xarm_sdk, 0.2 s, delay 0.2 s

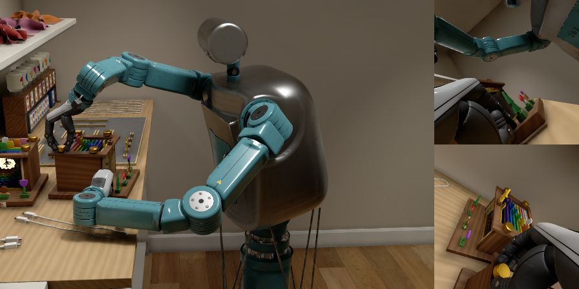R 628 5 155, 0 0 -100, 77 -64 0, 19, tips 14 31 124, 24 64 125, 6 66 125. L 512 67 28, -24 -73 -63, 20 60 -77, 0, tips 21 -44 81, 17 -51 125, 6 -44 75. Base. Camera 705 1598 638, -30 -91 -30, -95 31 1
right.set_servo_cartesian([627.5, 5.0, 154.8, 180.0, -0.2, 50.6])
right.set_gripper_position(172)
right.move_thumb(14.2, 30.9, 124.2)
right.move_index(24.2, 64.4, 125.1)
right.move_middle(6.1, 66.3, 125.3)
left.set_servo_cartesian([511.5, 66.9, 28.0, -129.4, 0.0, 161.9])
left.set_gripper_position(0)
left.move_thumb(20.9, -44.3, 80.6)
left.move_index(16.7, -51.0, 125.4)
left.move_middle(6.1, -43.5, 74.6)
base.move(0.0, 0.0, 0.0)

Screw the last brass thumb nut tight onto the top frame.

right.set_servo_cartesian([627.0, 2.9, 154.3, 180.2, 0.2, 97.9])
right.set_gripper_position(210)
right.move_thumb(14.1, 28.3, 124.3)
right.move_index(24.2, 66.4, 125.1)
right.move_middle(6.0, 68.4, 125.3)
left.set_servo_cartesian([511.3, 66.1, 25.8, -129.7, -0.1, 161.9])
left.move_thumb(21.4, -44.1, 80.6)
left.move_index(16.7, -51.0, 124.4)
left.move_middle(6.1, -43.6, 74.6)
base.move(0.0, 0.1, 0.0)
